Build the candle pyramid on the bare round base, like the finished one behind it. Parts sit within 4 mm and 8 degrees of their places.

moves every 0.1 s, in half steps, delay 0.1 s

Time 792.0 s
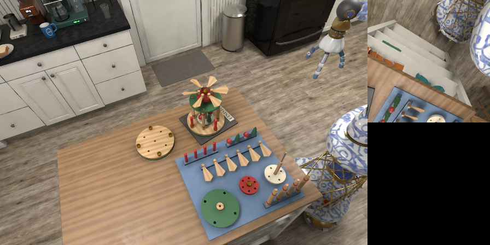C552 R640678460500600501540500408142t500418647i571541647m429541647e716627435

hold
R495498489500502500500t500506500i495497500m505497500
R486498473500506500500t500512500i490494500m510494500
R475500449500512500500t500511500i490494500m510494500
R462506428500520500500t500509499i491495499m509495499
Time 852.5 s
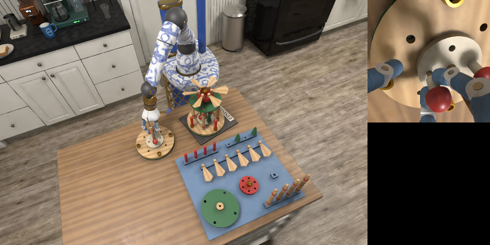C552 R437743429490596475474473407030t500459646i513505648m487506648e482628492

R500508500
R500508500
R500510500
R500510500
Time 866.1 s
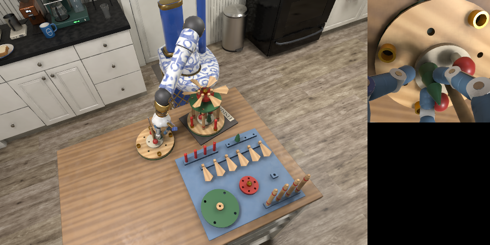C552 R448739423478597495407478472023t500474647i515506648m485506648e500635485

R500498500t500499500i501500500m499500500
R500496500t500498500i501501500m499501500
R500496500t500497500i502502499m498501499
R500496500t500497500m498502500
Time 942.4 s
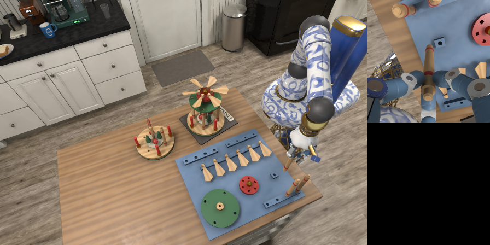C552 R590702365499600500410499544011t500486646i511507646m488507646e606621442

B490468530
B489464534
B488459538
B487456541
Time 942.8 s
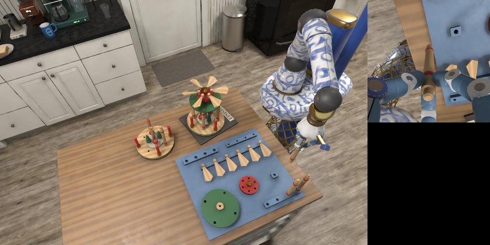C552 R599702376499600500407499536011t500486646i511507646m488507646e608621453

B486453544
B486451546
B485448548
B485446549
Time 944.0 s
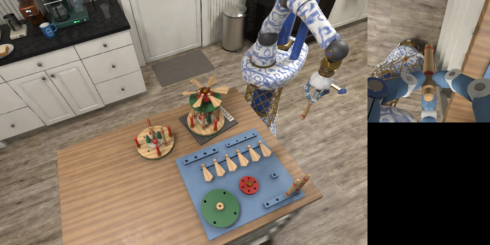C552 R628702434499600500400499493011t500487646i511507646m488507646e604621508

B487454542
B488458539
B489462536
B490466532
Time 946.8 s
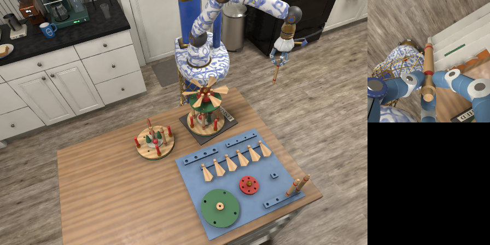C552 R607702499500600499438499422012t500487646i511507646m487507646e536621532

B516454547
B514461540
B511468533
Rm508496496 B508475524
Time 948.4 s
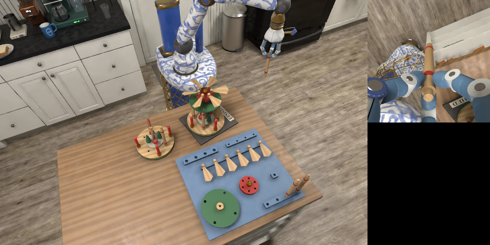C552 R596689503500600499448499415011t500487646i511507646m488507646e518620525

R462390478500516500500
R447394469501518502500
R437402462501520502500
R426414453501522502500
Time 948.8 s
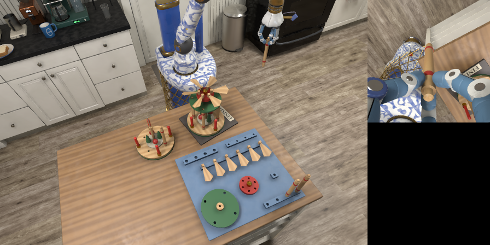C552 R587667498500600499438500422011t500487646i511507646m488507646e512617527

R417426449501522502500
R411438444501522502500
R406446440501522502500
R401458437501524502500
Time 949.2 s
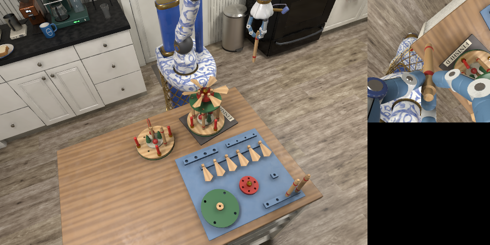C552 R569651487500600500426500433011t500487646i511507646m488507646e504614529

R396468436501524502500
R396476436500524500500
R396480436498526501500
R396486434499526502500
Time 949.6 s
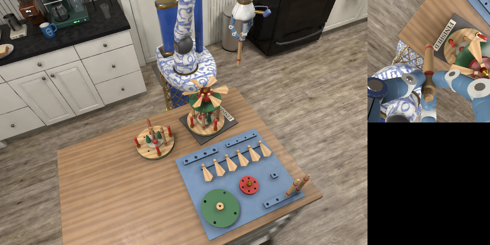C552 R546644474501600500415501448011t500487646i511507646m488507646e497612530

R394490435501526502500
R394496435501526502500
R393500433499526502500
R395502432499526502500
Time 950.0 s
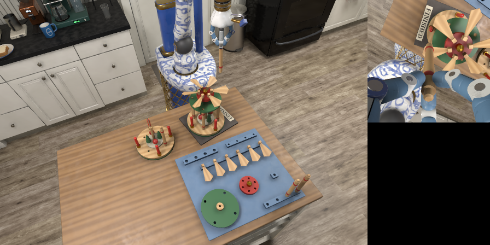C552 R523643461501600500406501465011t500487646i511507646m488507646e492612529

R396504434501526502500
R396508434501528502500
R396512434499528502500
R396516434499526502500
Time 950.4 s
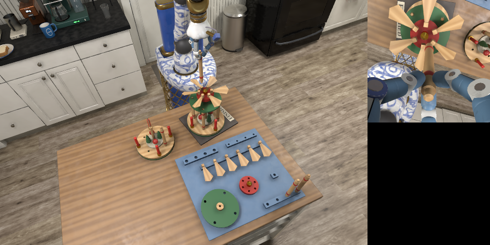C552 R498644445500600501401500487011t500487646i511507646m488507646e489615519

R396520434499526502500i494495497m508497497
R396526434498524501500
R398532436498524501500
R399538438499524502500
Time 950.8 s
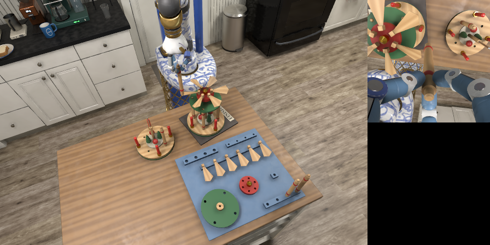C552 R475650432500600500400500506012t500487646i512507646m488508646e484620505

R403544438501524502500
R406552442500524500500m506495496
R409562443498522501500
R414572448499522502500
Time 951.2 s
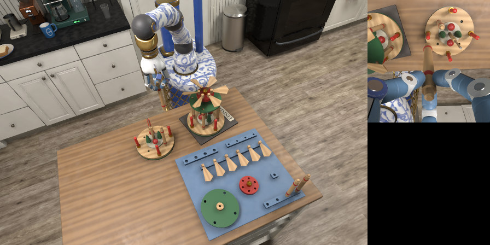C552 R457659421500600501402500521011t500487646i512507647m488507646e477628494

R423580449499522502500
R431590455498520501500
R439600463498518501500i492496496
R452606470500518500500
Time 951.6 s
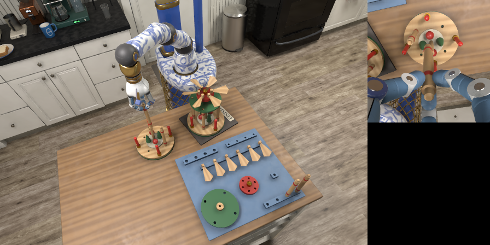C552 R441677411500600501407500536011t500487646i512507646m488507646e469639484

R464610475501516502500
R476606482499514502500
R487594491498510501500
R494576495498506501500e499498502
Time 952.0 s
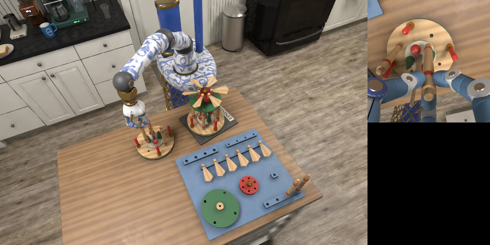C552 R433700407500600501411499546011t500487646i511507646m488507646e466644480

R499560496
R502534499
hold
R500500500
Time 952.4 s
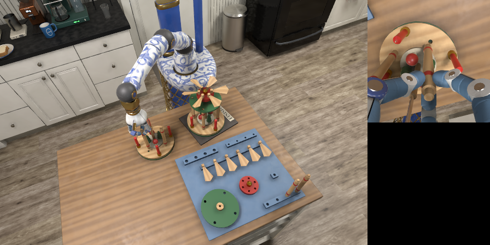C552 R433711406500600501412499548011t500487646i511507646m488507646e466644480

hold
R499500498
R496506495501500502500
R493514490
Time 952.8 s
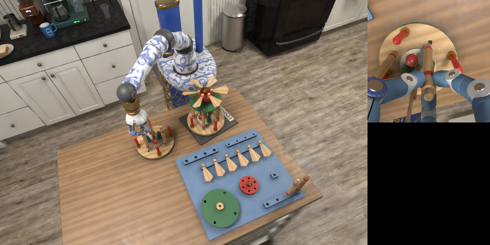C552 R432711406499600501412499548011t500487646i511507646m488507646e466644480

R495512491501500502500
hold
hold
hold
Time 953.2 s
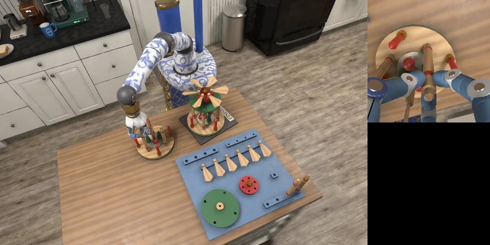C552 R432713405498600501412498548011t500487646i511507646m488507646e466647479

hold
R500502500
R500506500
R500510500502500499500
R500510500
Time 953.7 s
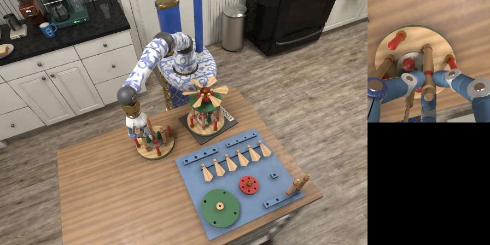C552 R432714405498600501412498548011t500487646i511507646m488507646e466647479

R500510500
R500510500
R500508500
hold
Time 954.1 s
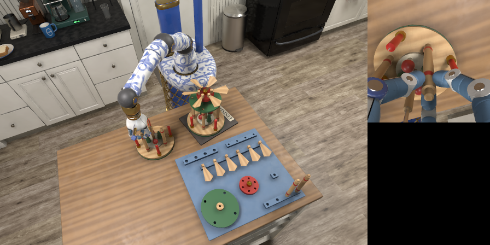C552 R432717405498600502412498548011t500487646i511507646m488507646e466648478

R500500500
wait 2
Rt500503498i496498498m503498498
R500498500t500501500i499500500m501500500
R500496500t500499500i501500500m499500500
R500492500t500498500i502501500m499501500
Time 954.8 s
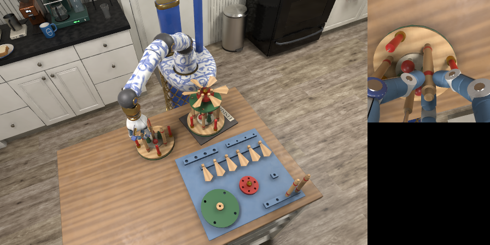C552 R432717405498600502412498548013t500486646i512508647m487508646e466648478

R501476504t500498500i502501500m498501500
R502454508t500497500i502501500m498501500
R506428515t500492500i508504500m493504500
R508408521t500490500i509505500m492505500
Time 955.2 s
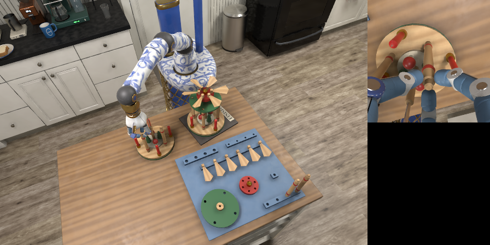C552 R432712405498600502412498548017t500484646i514508647m485508646e466646479

R509398524m493504500
R507402525i505503500
R506424519t500498500m498501500
R504446513
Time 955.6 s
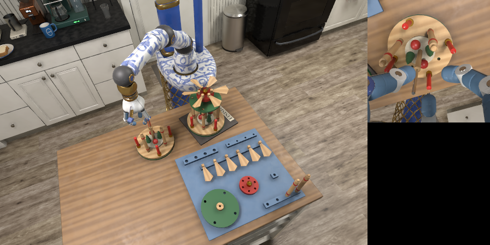C552 R434691410498600501412498548036t500474646i522513647m478513646e467640483

R502474508
R501492502
hold
hold
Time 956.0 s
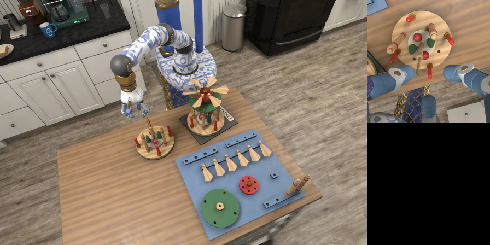C552 R434684412498600502412498548038t500473646i523514647m477513646e466640484

hold
B500501499
B499504496
B497509491
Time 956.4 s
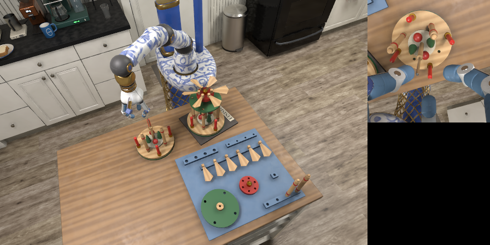C552 R434684412498600502412498548038t500473646i523514647m477513646e466640484

B496514486
B495519481
B493524476
B492529471
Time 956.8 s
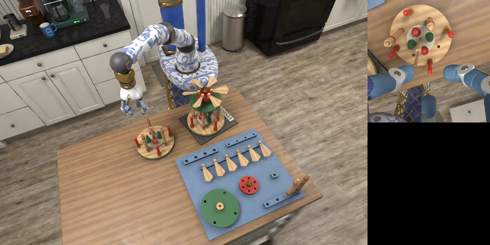C552 R433684417498600502414498551038t500473646i523514647m477513646e468640487

B491533467
B491536463
B490540460
B489543457
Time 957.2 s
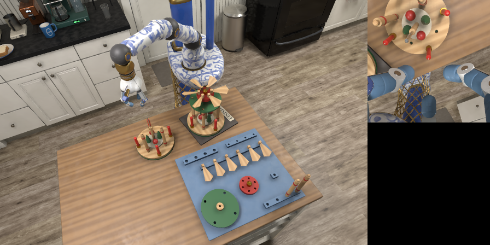C552 R431684430499600502420498559038t500473646i523514647m477513646e472640497

R502498501 B488546454
B488548451
B488550449
B487552448
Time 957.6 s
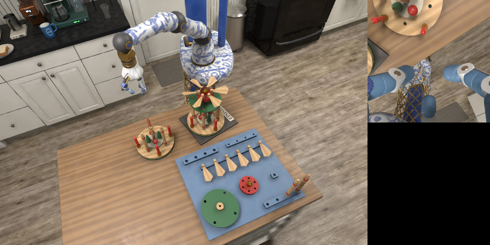C552 R430684450499600502428498570038t500473646i523514647m477513646e481640510

B487553448
B487552448
B487552448
B487552448
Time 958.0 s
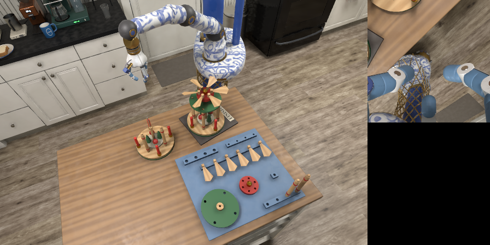C552 R433684471499600502440498580038t500473646i523514647m477513646e492640523

B488551449
B488549451
B489546454
B489543456
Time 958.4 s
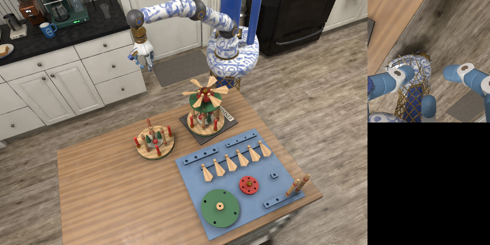C552 R440684494500600502454498589038t500473646i523514647m477513646e508640536

B490540459
B490537463
B491533467
B492529471
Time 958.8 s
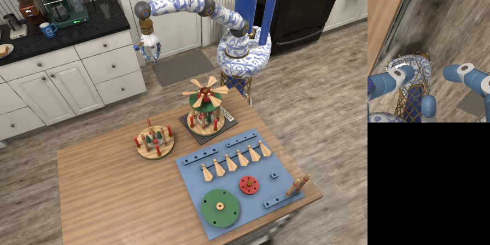C552 R445684507500600502464498593038t500473646i523514647m477513646e516640541

B493525475
B495520480
B496515485
B497510490
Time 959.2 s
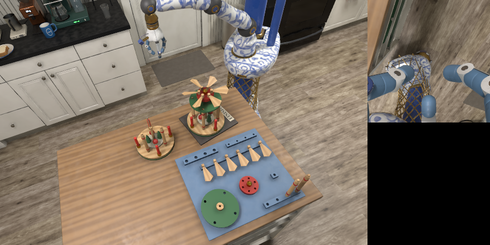C552 R451684517500600502471498596038t500473646i523514647m477513646e524640545

B498505495
B501504496
B504509490
B507518480
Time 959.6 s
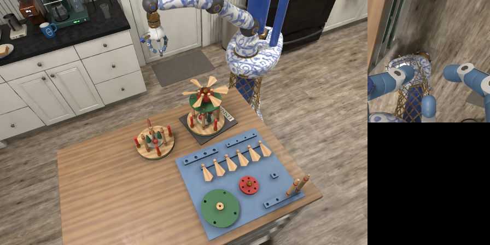C552 R452684519500600502474498596038t500473646i523514647m477513646e526640546

B510527470
B513536461
B516543454
B519549447
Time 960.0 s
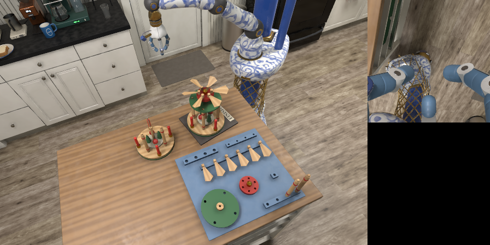C552 R455684523500600502482498598038t500473646i523514647m477513646e531640543

B522554440
B524558435
B526562432
B526564430
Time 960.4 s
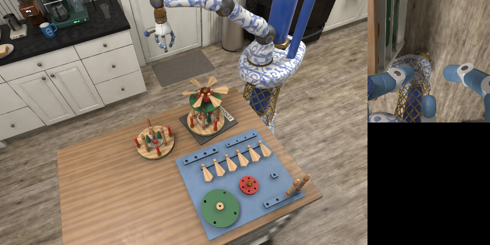C552 R461684529501600502499498600038t500473646i523514647m477513646e540640536

B527565428
B527564428
B526563430
B525561434
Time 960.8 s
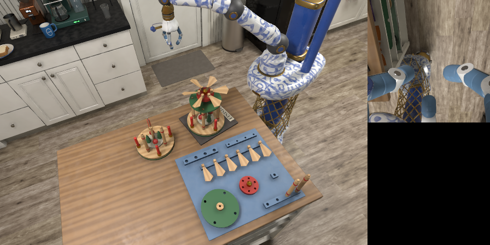C552 R471684535501600502520498598038t500473646i523514647m477513646e549640525

B523557438
B521552443
B518546449
B515539457
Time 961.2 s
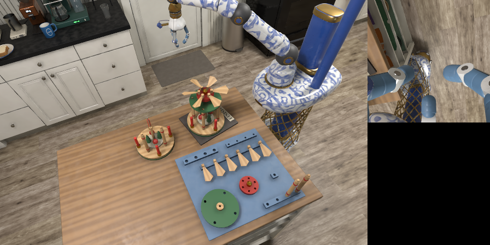C552 R481684538502600502540498592038t500473646i523514647m477513646e556640511

B512531466
B508523475
B505515484
hold
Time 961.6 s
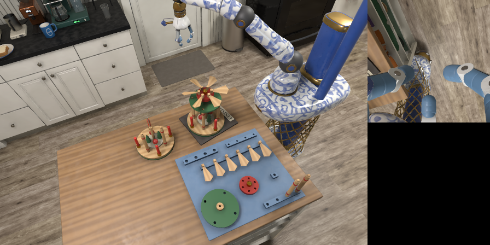C552 R486684539502600502548498588038t500473646i523514647m477513646e557640507

hold
hold
hold
hold
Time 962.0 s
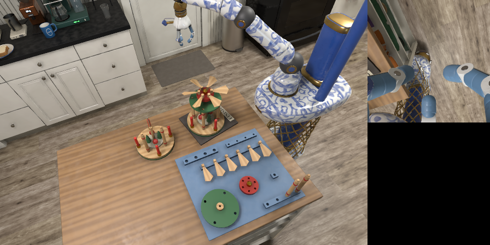C552 R486684539502600502549498587038t500473646i523514647m477513646e558640506

hold
hold
R503480495500498500500
R508464485501494502500
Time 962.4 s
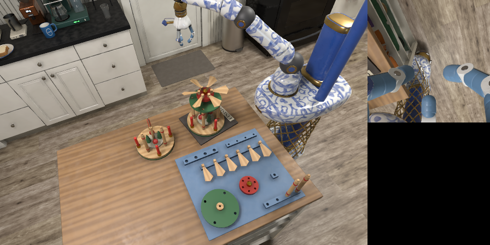C552 R486684539502600502549498587038t500473646i523514647m477513646e558640506

R527466455501488504500
R547478424499484504500
R561490401500480506500
R564502396502480506500
